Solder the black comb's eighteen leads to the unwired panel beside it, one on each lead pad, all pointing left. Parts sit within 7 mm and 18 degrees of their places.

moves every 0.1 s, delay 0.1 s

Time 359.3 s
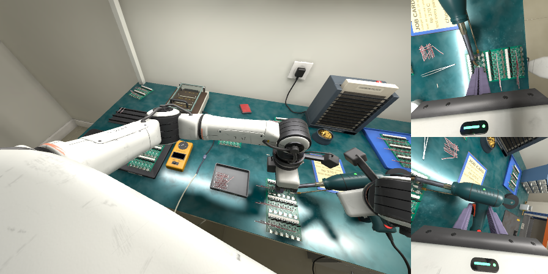C550 R611604287559576528579439497044e625518228 L565626301524597494475500403001e475568320 E527550

hold
hold
hold
hold
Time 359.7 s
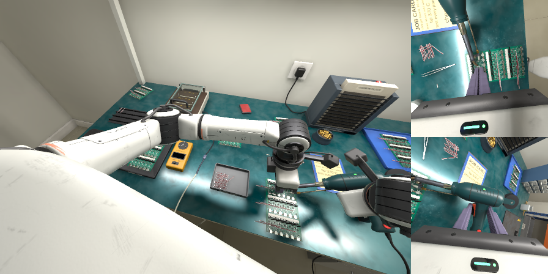C550 R611604287559576528580440496044e625518228 L565626301524597494475500403001e475568320 E527550

hold
hold
hold
hold
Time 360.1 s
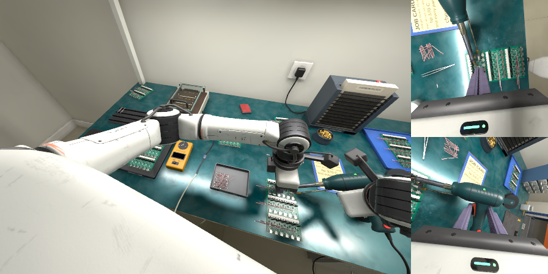C550 R611604287559576528580440496044e625518228 L565626301524597494475500403001e475568320 E527550

hold
hold
hold
hold
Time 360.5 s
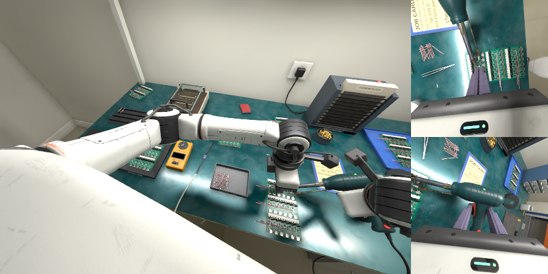C550 R611604287559576528580440496044e625518228 L565626301524597494475500403001e475568320 E527550

R500500500
R503496499
R506491497e505502488
R510491496e507507483
R513494495500501500500e507505481
R509497497
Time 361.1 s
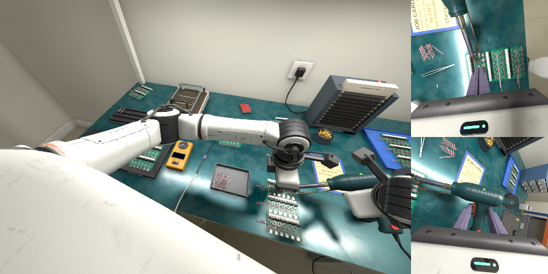C550 R614602286559576528580439497044e627520224 L565626301524597494475500403001e475568320 E527550

hold
hold
R500499500
hold
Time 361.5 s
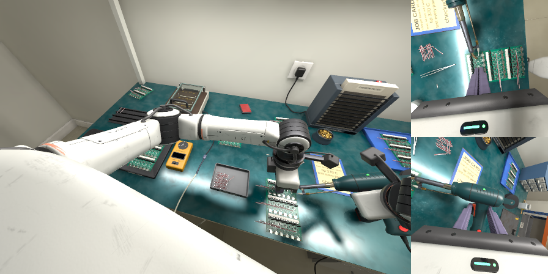C550 R616601285559576527580440496044e627520221 L565626301524597494475500403001e475568320 E527550

hold
hold
hold
hold
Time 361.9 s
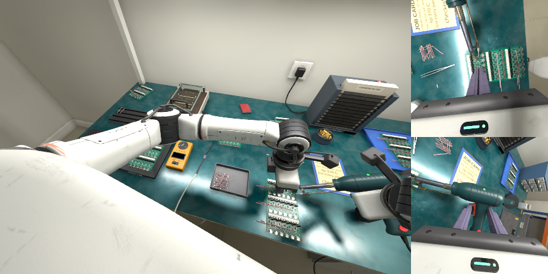C550 R616601285559576527580440496044e627520221 L565626301524597494475500403001e475568320 E527550

hold
R500499500500500500508 L500501500500500501510
L500501500500500501507
hold
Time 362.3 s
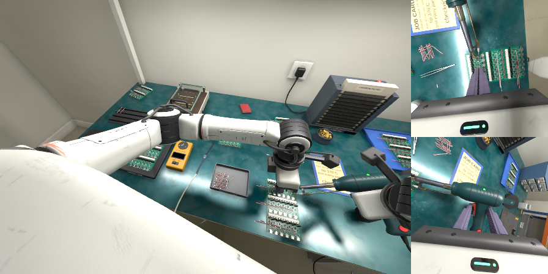C550 R616601285559576527580440496044e627520221 L565626301523597494475500403001e476568320 E527550

hold
R500500500500500500508 L499497500
L496488501
L490479504500499499500
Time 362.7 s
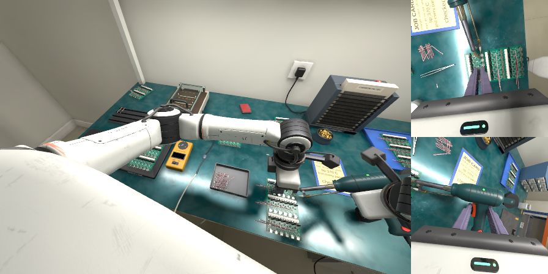C550 R616601285559576527580440496045e627520221 L564625301523597494475500403007e476568319 E527550

R499499500 L480472508500497499500
L467473515500494499500
L454481524499490498500
L446490530499487498500
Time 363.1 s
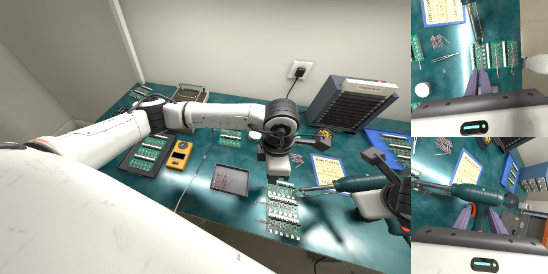C550 R616601285559576527580440496046e627520221 L553614306526597496482501402007e467564325 E527550

L443496533499486498500
L443499534499486497500
L443500534500485497500
L444500534500484497500
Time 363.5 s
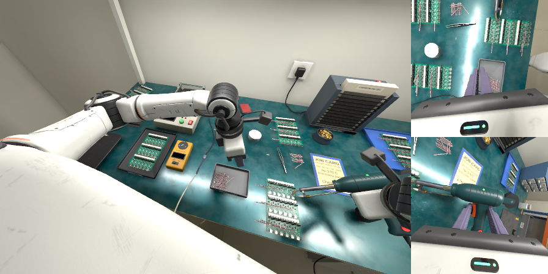C550 R616601285559576527580440496046e627520221 L528612320531595501503500400007e438564327 E527550

L446500533500485497500
L448500532501485498500
L449500532501485498500
L449500532501484497500
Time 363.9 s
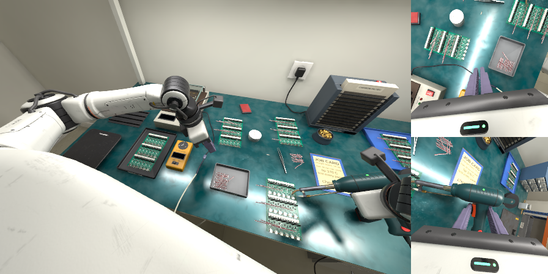C550 R616601285559576527580440496046e627520221 L505612335535593510527500404007e410559320 E527550

L449500531501484497500
L450500531501485497500
L450500532502485497500
R500499500501500500508 L449500531502485498500
